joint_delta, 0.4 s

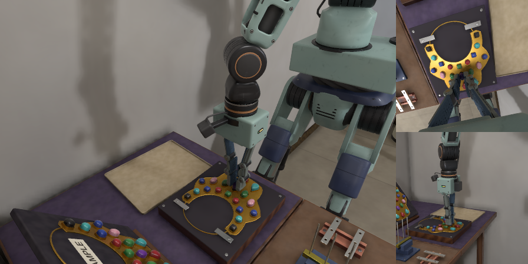R joints -17 48 -24 117 45 25 -42, 448 -25 60, -1 0 -100, 0 -100 0, 12. Torso joints 352. Base. Camera 843 246 494, -60 -59 -54, -69 72 -3

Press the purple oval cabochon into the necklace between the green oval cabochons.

R511516515494509487493495 B500500500
